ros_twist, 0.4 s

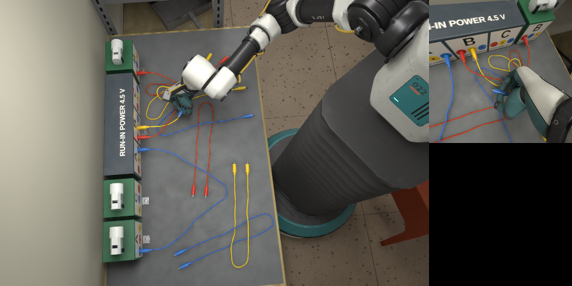R 366 -431 82, 19 42 -89, 13 -91 -40, 0, tips 18 36 106, 19 56 108, 7 45 62, -10 43 56, -22 42 50. Base. Camera 548 -57 1094, -18 -22 -96, -77 64 0

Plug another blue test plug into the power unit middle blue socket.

twist: {linear: {x: 0.074, y: -0.048, z: -0.003}, angular: {x: -0.05, y: -0.07, z: -0.71}}
gripper: {position: 0.000}
thumb: {thumb_x: 0.000, thumb_y: 0.000, thumb_z: 0.000}
index: {index_x: 0.000, index_y: 0.000, index_z: 0.000}
middle: {middle_x: 0.000, middle_y: 0.000, middle_z: 0.000}
ring: {ring_x: 0.000, ring_y: 0.000, ring_z: 0.000}
little: {little_x: 0.000, little_y: 0.000, little_z: 0.000}
cmd_vel: {linear: {x: 0.000, y: 0.000}, angular: {z: 0.000}}
